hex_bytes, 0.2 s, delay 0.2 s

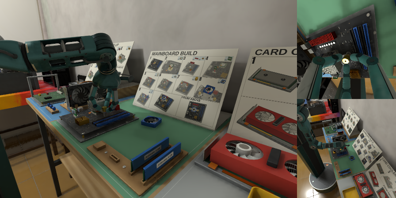R -176 199 569, -22 96 16, -8 14 -99, 25, tips 0 -21 152, 18 10 152, -18 10 152. Base. Camera 1060, -1 29 96, 100 2 0

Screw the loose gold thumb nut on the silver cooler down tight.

800800800800800800E6E8008118017EA7F380181D7F6801800800800
